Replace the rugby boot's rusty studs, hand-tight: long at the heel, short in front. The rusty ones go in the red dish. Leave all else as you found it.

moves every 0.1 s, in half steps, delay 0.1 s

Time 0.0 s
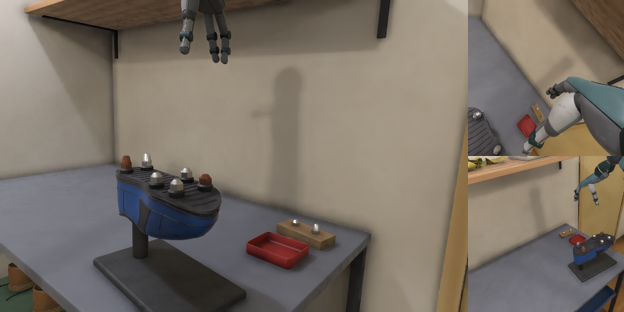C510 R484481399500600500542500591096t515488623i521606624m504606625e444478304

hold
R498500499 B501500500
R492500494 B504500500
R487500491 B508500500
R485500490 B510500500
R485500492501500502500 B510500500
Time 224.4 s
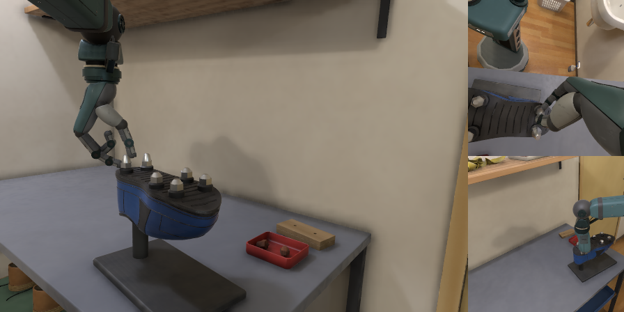C510 R448529397560580507421560489005t514532624i516560624m507544571e442470311

R506502513500602500500t505530487i505474488m500500497
R507502512500604500500t505528488i505475489m500500497
R511502510500604500500t504527489i504477490m500500497
R512502507500604500500t504525490i504478491m500500497
R514502505502606499500t504524490i504480491m500500497
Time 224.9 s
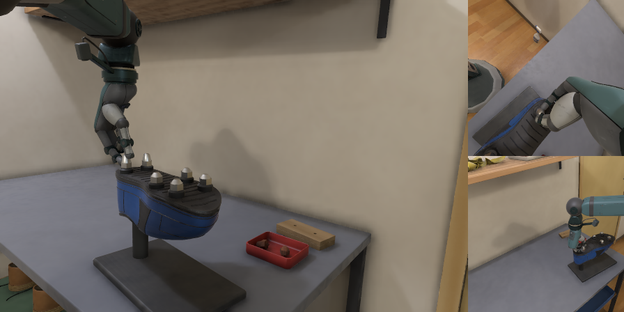C510 R449529399543580457444561556005t514532624i516560624m507544566e444475319

R515502502500606500500t504523491i504480492
R515502500500598500500i503481492m500501498
R508504498500562500500i503480492
R503502497500524500500t504524491i503480492
hold
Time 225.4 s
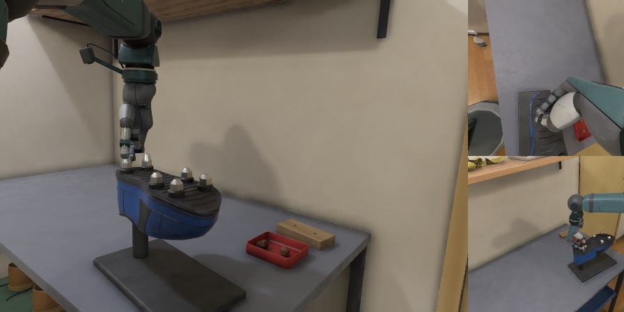C510 R450529399498580440503560580006t514532624i516560624m507545563e447475318

hold
R501500498t502512496i502490497
R499498498498492501500t501500500i501500500
R494498500500456500500t500498500i500502500
R487498499500418500500t500497500i500502500
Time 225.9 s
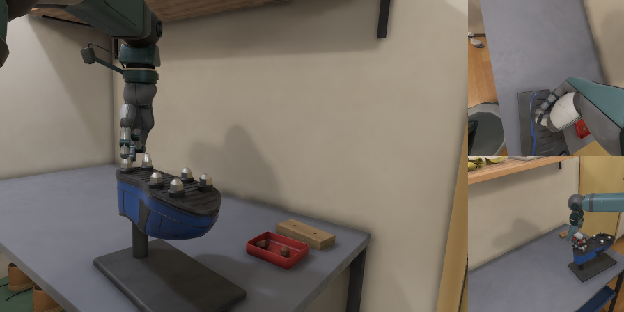C510 R450529399497580440503560580007t515532624i516562625m507545563e447475319

R484498496500396500500
R486500493500392500500
R489500490500392500500
R491498488500392500500t500498500m500499504
R493498488498392501500i499501500m500499506
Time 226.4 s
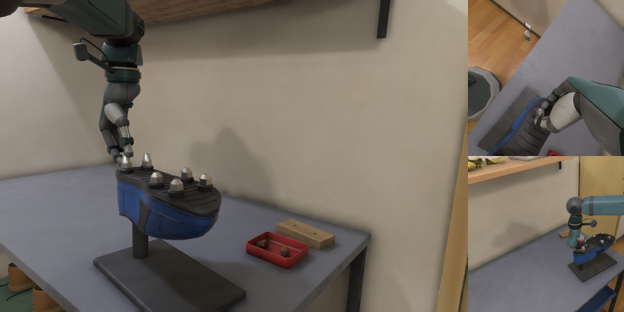C510 R448529399544580459442560555011t515529624i516564625m507545563e444475318

R494500485498394501500m500500506
R498500486500396500500i499501500m499500504
R502500485500398500500i500501500m499501504
R505500486500400500500m500500502
R505502488500406500500m500500502
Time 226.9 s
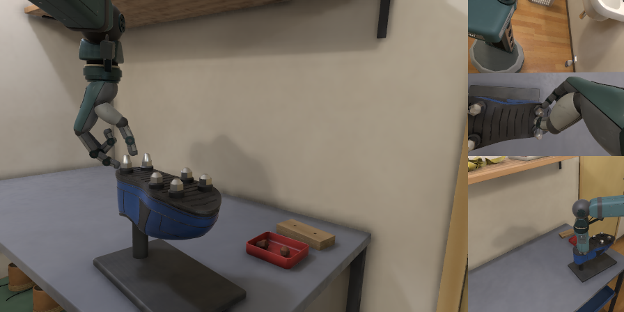C510 R448529397559580512422560484013t515527624i515566625m506544570e442470310

R504500493500440500500m500500502
hold
Rm500500502
hold
R500500500t501504500i500497500
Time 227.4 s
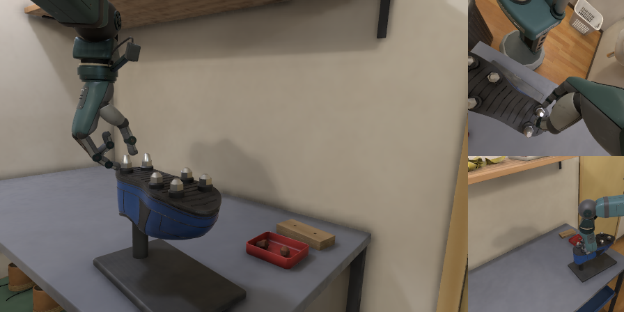C510 R448529397548580536436560452013t515527624i515566625m506544573e442467305

R501500502500512500500
R499500504500522500500t500504500i500497500
R501502502500516500500t500503500i500497500
R501504502500506500500t501506498i501494498
Rt503525490i504476490m500500498
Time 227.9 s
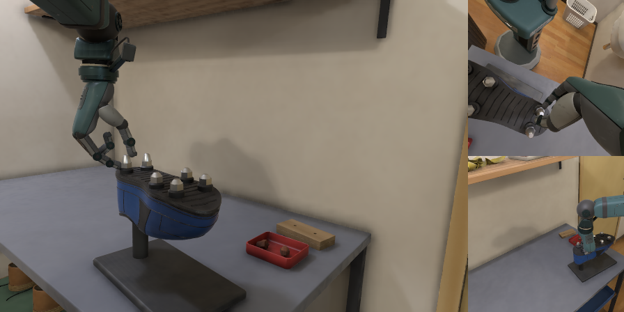C510 R448529397551580531432560459008t515531624i516563625m506544574e442468307

Rt505540479i507463479m500500497
Rt506543475i508461476m500500497
R500502500500508500500t506543475i508460475m500500497
R500504506500546500500t507542477i508462477m500500497
R499504511500588500500t507539479i507464479m500500497
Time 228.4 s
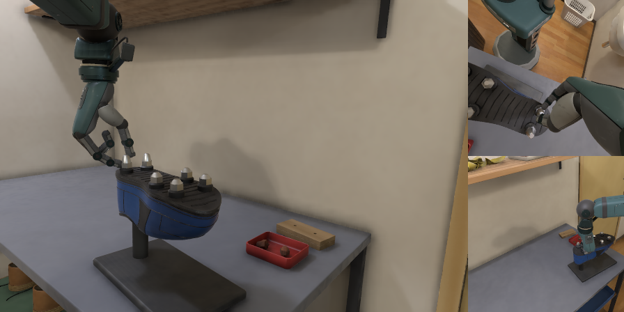C510 R448529397553580528429560463004t514533623i516561624m506544570e442468307

R500504515500612500500t506535483i506468483m500500497
R504504515500620500500t506532485i505472486m500500497
R506504515500622500500t506529488i505475489m500500497
R510504514500622500500t506526489i504477490m500500497
R513504511500622500500t505525490i504479491
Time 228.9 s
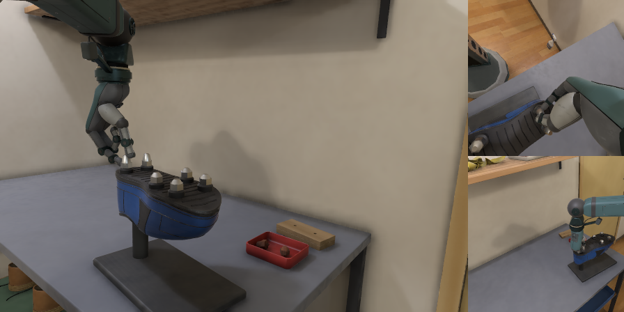C510 R448529398552580470431560539005t514533624i516560624m507544565e443473316

R515504508500624500500t505523491i504481492m500501498
R518504504500626500500i503482493
R516504500500618500500i503481492
R510504497500576500500t505526489i503479491
hold
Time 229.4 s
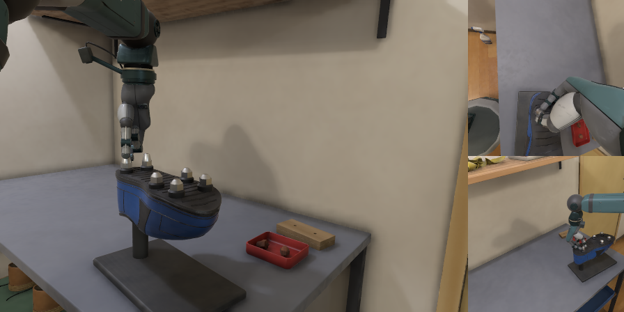C510 R450529399500580440500560580005t515533624i518560624m507545563e447475319

Rt505529488i501476489
Rt506534484i499471485
R499504498498500501500t506528488i499474487
R501502498t502510497i502490496
R499500498498494501500t501499500i505501500
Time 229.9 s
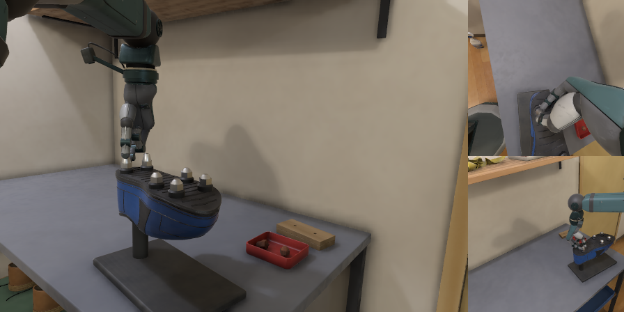C510 R450529399496580440505560580005t514533624i518559624m507545563e447475318

R491500498498456501500t500498500i504502501
R487500499500416500500
R485500498500396500500i501500500
R486500493500392500500t500499500i500500499m500500501
R489500490500392500500
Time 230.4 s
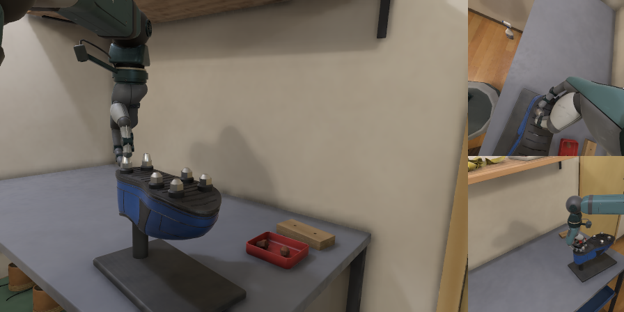C510 R449529399530580448460560569009t514530624i523562625m507545563e445476319

R489498489500392500500t500499500i499498500
R492498486500394500500
R496500485498394501500t501498500i499499501m500499501
R500500485498394501500i499500500m500499502
R503500487500396500500i499500500
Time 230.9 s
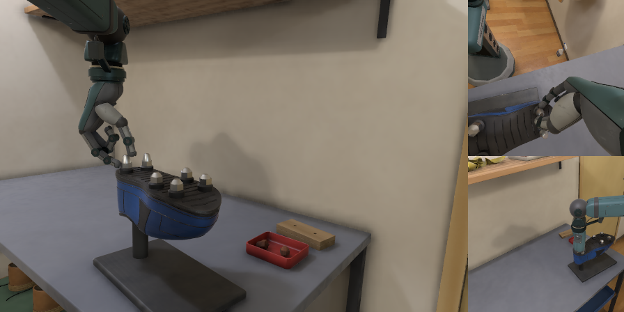C510 R448529398560580495420560506010t514528624i522561625m507545564e442472314

R505500486500400500500
R505500488500408500500
R505502495500440500500
hold
hold
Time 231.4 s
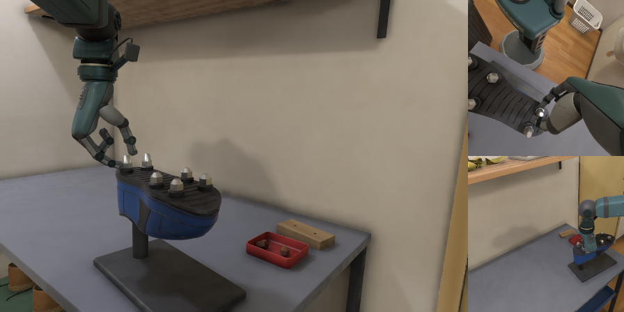C510 R448529397548580537437560452011t515527624i521562625m507544565e442468306

R502500499
Rt500504501i496502500m500499509
R502502499i494504500
R502504501t500505500
Rt501507498i499494498
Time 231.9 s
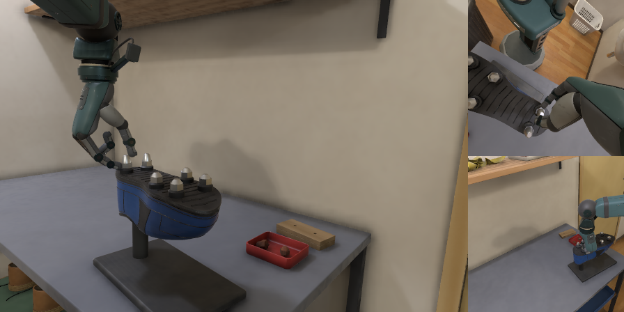C510 R448529397548580536436560452009t515530625i516565625m507543573e442467305

R501502502500506500500t501508497i501492498m500500499
R497502505500540500500t501509498i501490498m500500497
R496502509500576500500t501510497i501489497
R497500513500596500500t502511497i502489497m500500498
R500502515500604500500t503512497i502489497m500500498
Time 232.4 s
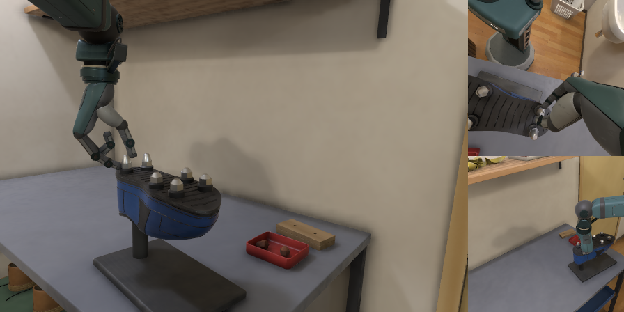C510 R448529397558580517424560477007t514531624i515562625m507543571e442469309

R502502514500606500500t502513496
R506502513500606500500t503514496i501489497
R509502512500606500500t503516495
R511502511500608500500i501488496m500500499
R513502509502608499500t504517495i502487496
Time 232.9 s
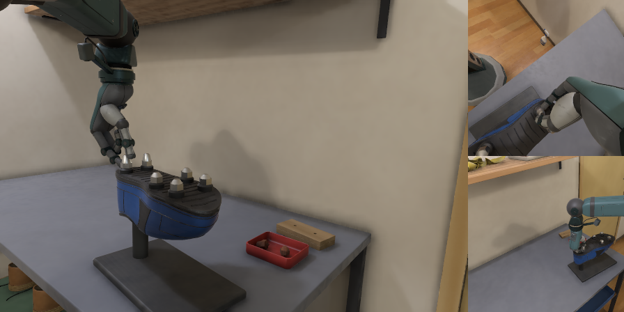C510 R448529399548580463437561548006t514531624i516562625m507543570e443474317

R514502507502608499500
R516502504500610500500t504518494i502486495m500500499
R516502500500602500500t504519494i502485495
R510502499500566500500t504520493i502484494m500501498
Rt504521492i502483494
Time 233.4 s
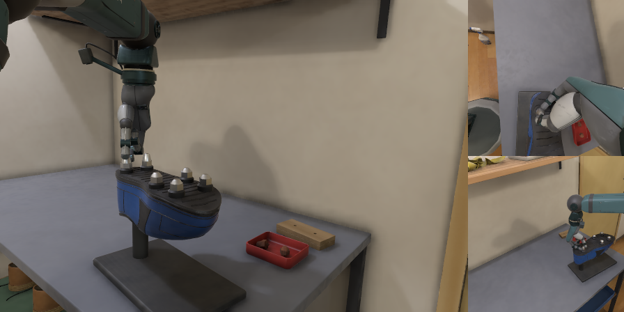C510 R450529399499580440501560580006t514532624i516561625m507544568e447475319

Rt504522492i502482493
Rt505523491m500500499
Rt504518494i503486495
R503498497t501506499i501495499
R501496498500492500500t500499500i500501500m500500501
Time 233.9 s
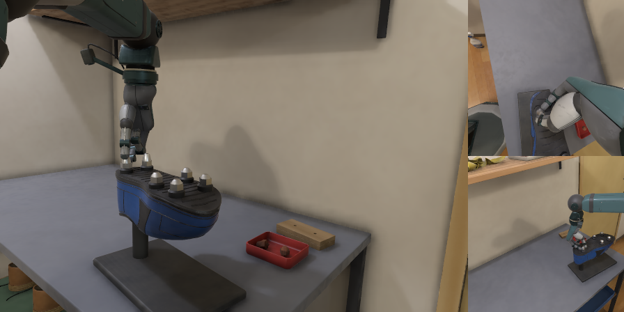C510 R450529399496580440505560580007t514531624i516561625m507544566e447475319

R494496500500454500500t499497500i499503500
R489498499500414500500t500498500
R485500498498392501500
R484500494498388501500t500498500
R487498489500386500500t501498500m500499503
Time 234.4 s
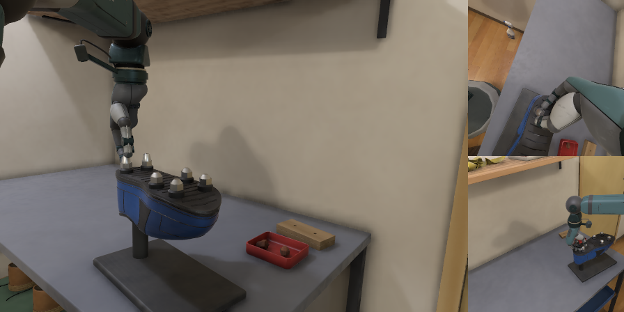C510 R449529399532580448458561568011t514529624i516564625m507544567e445476320

R490498486500386500500i500501500
R494498485500388500500m500499503
R496500486500390500500m499500502
R500500485500392500500m499500502
R502500485500394500500i499501500m500500502
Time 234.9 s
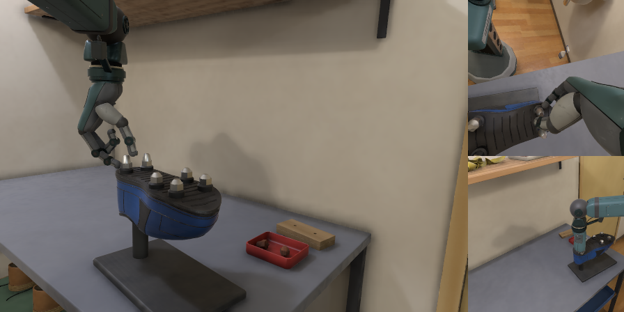C510 R448529398560580499420560501012t515527624i516565625m506543571e442472313

R505500486498394501500m500500502
R507500488500402500500m500500502
R506502492500438500500
Rm500501501
hold
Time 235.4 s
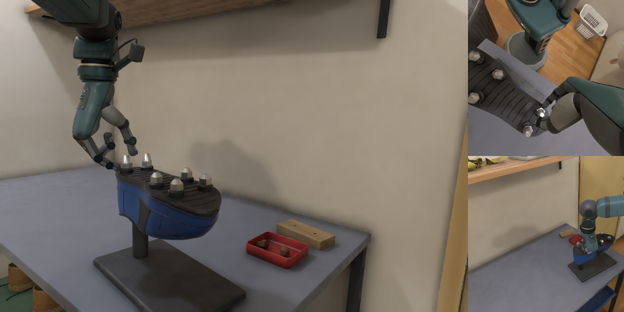C510 R449529396544580541441560446013t515527624i515567625m506543574e442467305

hold
R500500500t500505500i500497500
hold
R501502502i500497500
Rt500501500i500501500
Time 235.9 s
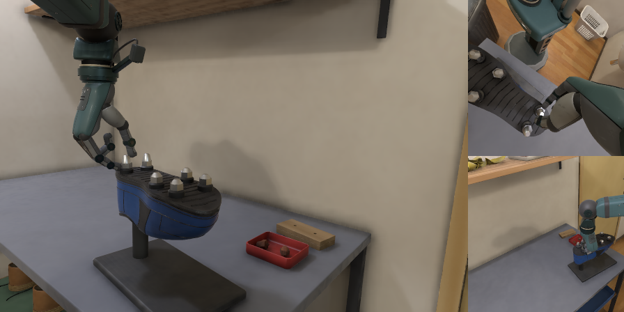C510 R449529397544580540441560446010t515530625i515565625m506544574e442467305

Rt501507498i501494499m500500499
R501500502500506500500t501508498i501493499m500500498
R497500505500540500500t501509498i501491498m500500497
R494500510500580500500t501510497i501490497
R495502514500600500500t501506498i501493498
R498502515500606500500
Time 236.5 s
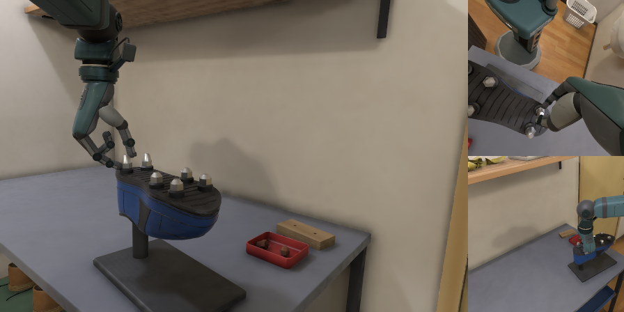C510 R448529397554580526428560464007t514532624i515563625m507544571e442469308

R502500514500608500500t501508498m500500499
R504502514500610500500i501494499
R507502512502612499500
R509502512502612499500t502509498
R511502510500612500500
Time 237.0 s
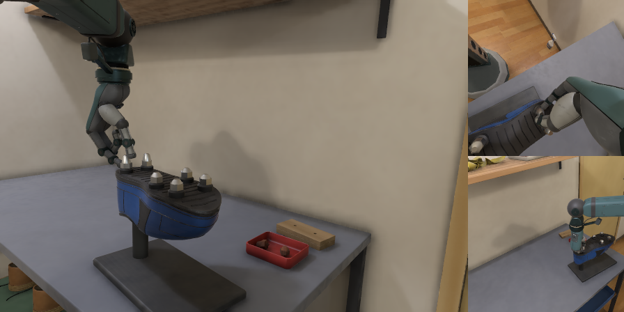C510 R448529399552580470431560539007t514531624i516562625m507544570e443474317

R514502507500612500500i500494498
R516502504500612500500t502510497
R515502500500606500500
R508500500500568500500
R504500499500528500500
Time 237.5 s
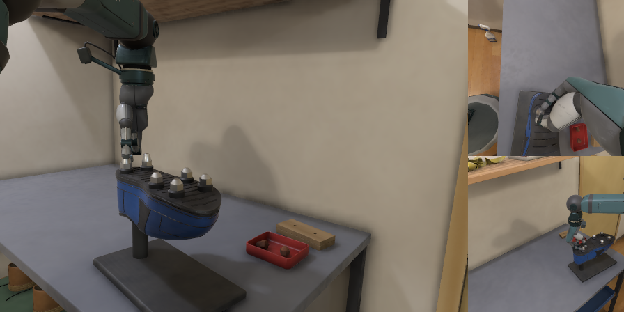C510 R450529399503580439495561579007t514531624i515562625m507544570e447476319

hold
Rt502511497i501493498m500500499
Rt502508498i501495499
R499498498t500503500i500498500
R499496498500492500500t500499500i500501500m500500501
R494496500500454500500t500497500i500502500
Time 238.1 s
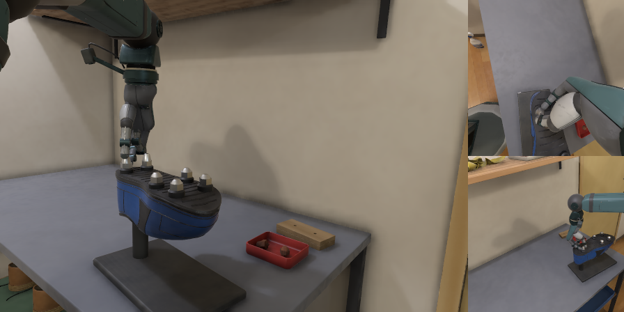C510 R450529399496580440505560579008t514531624i515563625m507544569e447475319

R488498501500412500500
R485500498500392500500
R486500493500388500500t501498500m500500501
R489498489500388500500i500501500m500500502
R488500487500388500500
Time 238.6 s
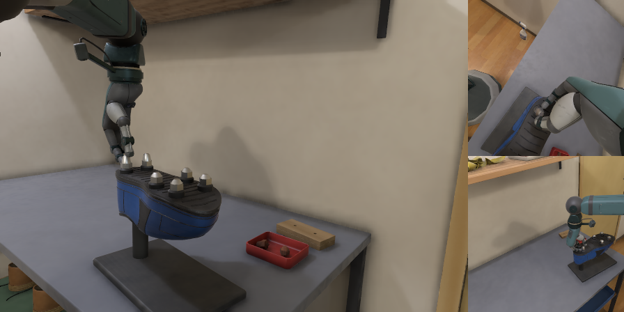C510 R449528399541580456445560558012t514528624i516565625m507544571e444475319

R492500486500390500500m500500502
R496500485500390500500
R500498485500392500500i499501500
R502498485498394501500m499500501
R505500486498394501500
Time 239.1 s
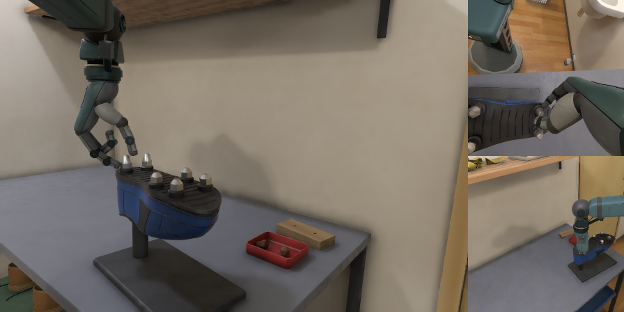C510 R448528397559580511421560486013t515527624i515566625m507544573e442470311

R508502490500402500500m500500501
R507502494500438500500
hold
hold
hold
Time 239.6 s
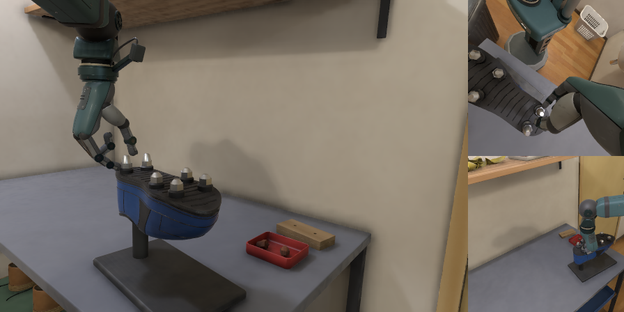C510 R449529397545580540441560446013t515527624i515566625m507544574e442467305

R500500500t500505500i500496500
R500502500
Ri500495500
R500502500500508500500t501507498i501492498
R497502505500542500500t503524491i504477491m500500497
R497502511500578500500t505537482i507465481
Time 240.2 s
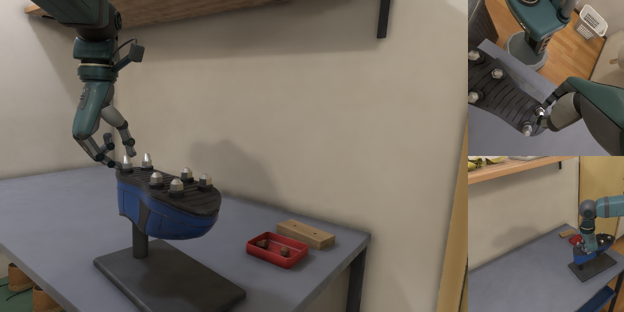C510 R448529397546580539440560448008t515531624i515563625m507544574e442467305

R497502513500600500500i507468483m500500497
R499502513500606500500m500500497
R502502514500608500500t505533485i506469485m500500497
R504502514500610500500t505530486i506472486m500500497
R507502512502610499500t504527489i505475489m500500497
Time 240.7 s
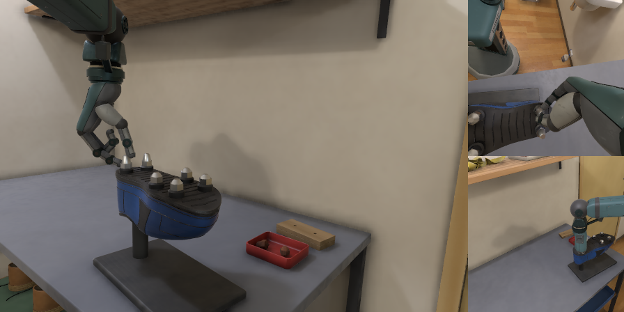C510 R448529398560580492421560509004t514533624i516560625m507544569e442472314

R511502510502612499500t504524490i504479491m500500497
R512502507500614500500t503521492i503482493m500500497
R514502507500614500500t503519493i503483494m500500497
R513502503500614500500t503518494i502484494m500500497
R515502500500606500500i502485495m500501498
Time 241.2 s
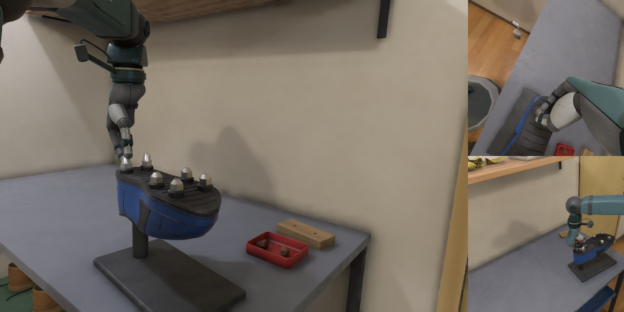C510 R449529399526580446466560572005t514533624i516560625m507544565e445476319

R510502497500568500500t504517494
R503502497500528500500i503486495
hold
Rt504520493i503483493
Rt503516495i502487495
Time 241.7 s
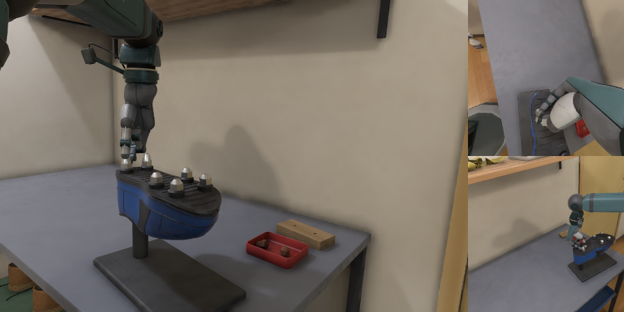C510 R450529399496580440506560580006t514533624i516560625m507545563e447475318

R498498499t501505499i500495499
R498496499498492501500t500499500i500501500
R494496500500462500500t500497500i500503500
R490498501500430500500t500497500
R487500499500414500500i500502500
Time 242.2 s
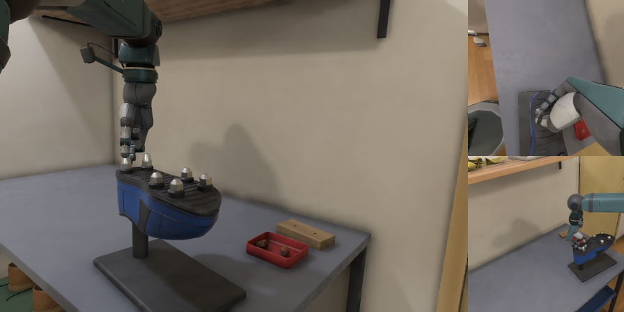C510 R450528399502580440497560580008t514531624i516563625m507545563e447475319

R487500497500410500500i500501500
R490500492500410500500t500499500m500499502
R491500490500410500500t501498500i500501500m500499505
R493500489500410500500m500498507
R495500489500416500500i499501500m499499507
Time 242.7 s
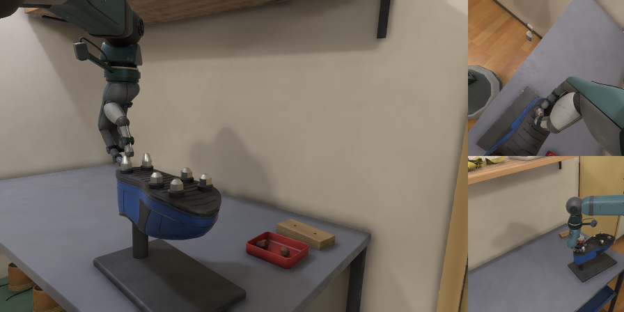C510 R448529399545580460441560554011t514528624i516565625m507544565e444475318

R498502492498448501500m500500502
R499500498498480501500m500500502
Rm500500502
R502500499500500500500
Rm500500502
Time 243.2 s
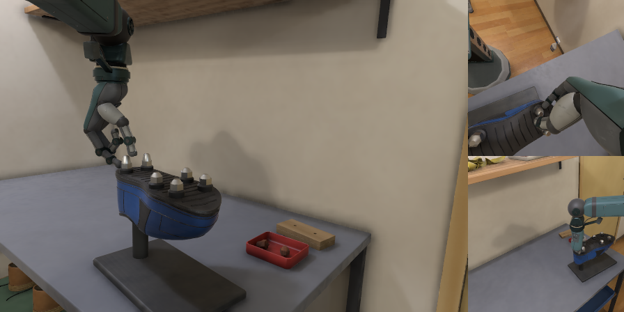C510 R448529398557580480425560526012t515527624i515566625m507543571e443473316

Rt500504500i500497500m500501502
R500502500500506500500
R502502499500512500500i500496500
R502502499t500503500i500496500
Rt501505499i501495499
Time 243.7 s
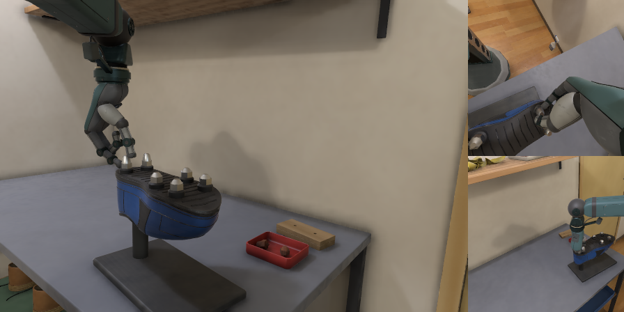C510 R448529398556580478426560529008t515531624i515564625m507544574e443473316

Ri501495498m500500499
R502502499500506500500t501507498i501493498m500500498
R505500503500540500500i501494499
R508500506500576500500i501494499m500500498
R510502508500596500500
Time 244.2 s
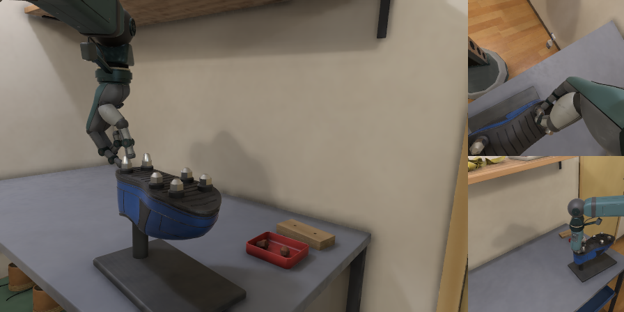C510 R448529398553580471430560538007t515532624i515562625m507544572e443474317

R510502506500594500500t502505499
R509502504500560500500
R506502500500524500500
Rt502506499
hold
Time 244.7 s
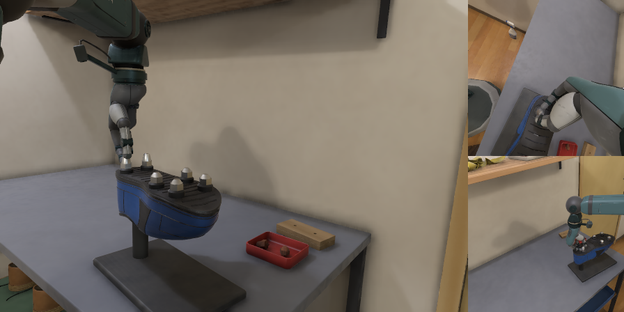C510 R449529399527580446464560571006t514532624i516562625m507544571e445476319

Rt502504499i500496499
Rt501501500i500499500
R501500498t500499500i500501500
Rt500497500i500503500
R501500498506500500500t500496500i500504500
R500500494529496499500i500503500
R498500486553492496500
R497498480567490495500m500500501
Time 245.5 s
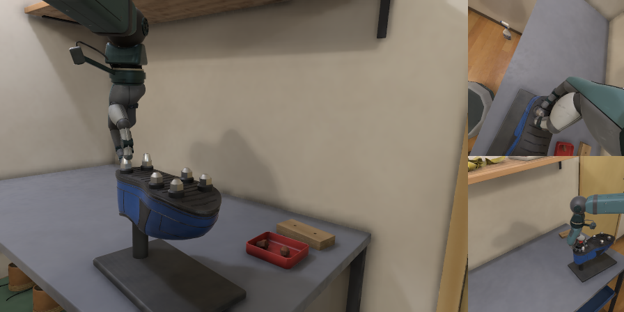C510 R449529399528586457463551578013t514528624i516566625m507544571e445472314

R500502484569490494500t500499500i499501500m500500502
R501506487569490494500t501499500
R499506490564492493500m500500502
R498504492542496495500
R499502498518498497500
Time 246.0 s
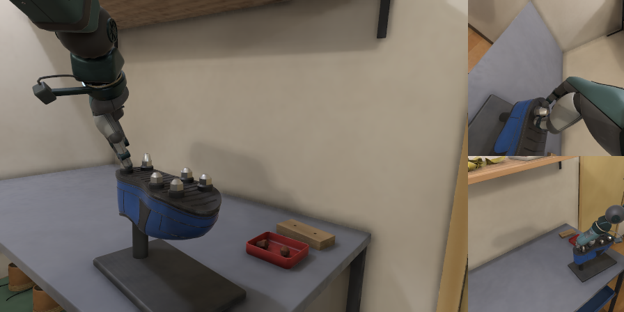C510 R449531397535593513458503591014t515527624i515567625m507544574e444460281

hold
hold
R499502498501496498500t500505500i500495500
R498504499500492494500
R498502501501494496500i500495500
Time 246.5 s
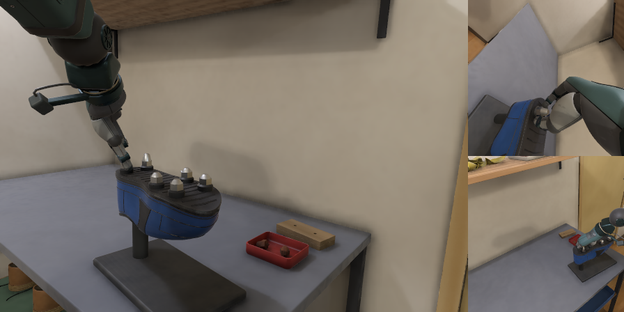C510 R449531397536591518456500590011t515529624i515565626m507544574e443460278

Rt500504500i501495500
Rt500499500i500499500
R500500500499502502500t502518494i503482493m500500499
R502500501493516514500t504534485i506467483m500500497
R505498503489534528500t505539480i508463478
R507498502488542534500m500500497
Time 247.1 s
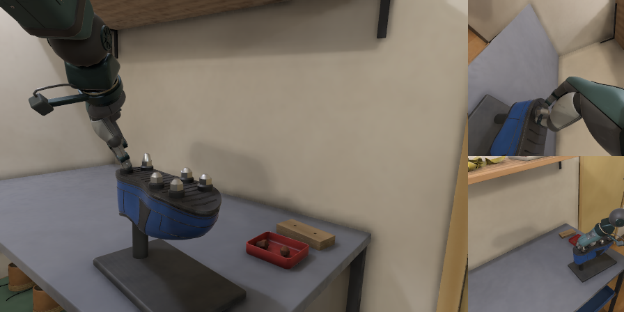C510 R449531397534593516458500591004t515533624i516560625m507544573e443460278

R507498502490544534500i507464480m500500497
R509498502494544531500t508536482i507466481m500500497
R509498502498544530500t508533484i506468483m500500497
R508500500500544529500t509531486i505471486m500500497
R510500497502544531500t509528488i504473488m500500497
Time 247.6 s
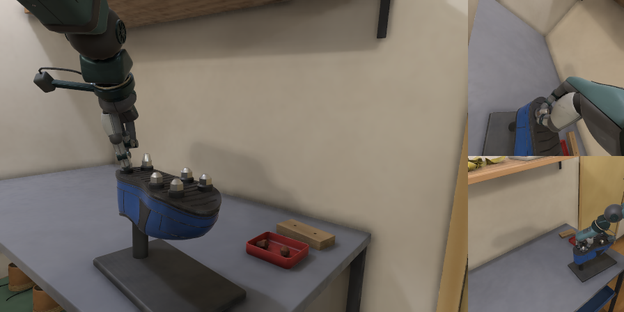C510 R449531398508600501496500600004t511533624i516559625m507544568e444461282

R510500497504544530500t511526489i504475489m500500497
R510500497506544529500t511525490i503476489m500500497
R509502495508544531500t512523491i503478490m500501498
R509502494510542528500t512522492i503479491
R505502497507526519500
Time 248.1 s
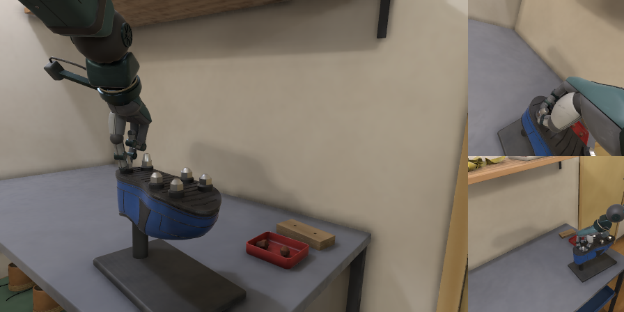C510 R450531398482598507534500594004t510534623i518560625m507544563e444460280

R504500499t513522492i500477490m500500499
Rt515525490i503475489
Ri501474488
Rt511519493i499479491
Rt505507499i501493498
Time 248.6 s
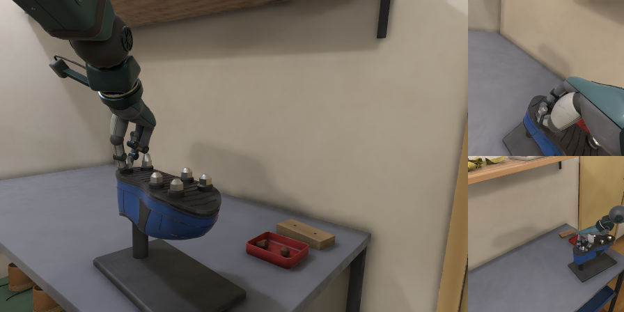C510 R450531397475596512545500590004t510534623i518560625m507545562e444460278

Rt501499500i501501500
R500498500t500497500i501503500
R502498499499496496500t501495500i502504500
R496498501497468474500t504493501i499506500m500499505
R493498504493436450500t504495501i496504500m499500507
